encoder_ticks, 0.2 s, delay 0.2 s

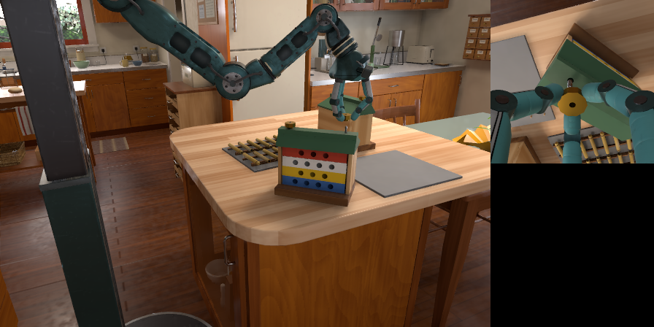R joints 24 43 86 -13 -91 -165, 571 -251 1151, -1 0 -100, -72 70 0, 23, tips 0 -19 151, 17 10 151, -17 10 151. Torso joints 834. Base. Camera -23 -971 1377, 36 86 -37, 92 -40 -3
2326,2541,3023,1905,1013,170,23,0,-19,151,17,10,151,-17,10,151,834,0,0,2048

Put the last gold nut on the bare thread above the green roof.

2332,2534,3015,1928,1038,146,8,-1,-5,144,-2,5,142,4,-4,138,834,0,0,2048
